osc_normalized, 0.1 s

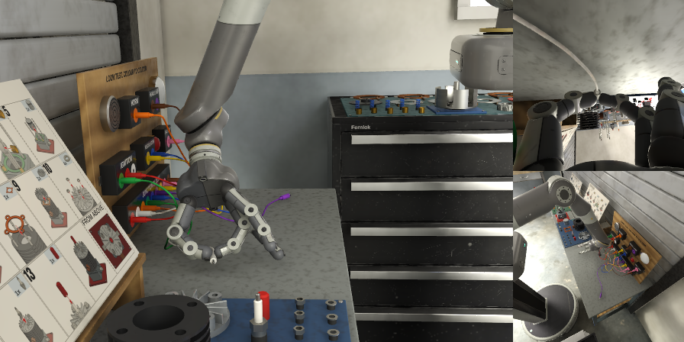R 560 254 34, -24 62 -75, -97 -23 12, 2, tips 0 -15 159, 30 108 170, 0 11 161, -30 98 174. Base. Camera 275 1131 411, 22 -94 -24, -97 -22 -3

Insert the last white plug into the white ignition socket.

[-0.002, 0.000, 0.008, 0.000, 0.000, 0.000, 1.00, 0.000, 0.000, 0.000, 0.000, 0.000, 0.000, 0.000, 0.000, 0.000, 0.000, 0.000, 0.000, 0.000, 0.000, 0.000]
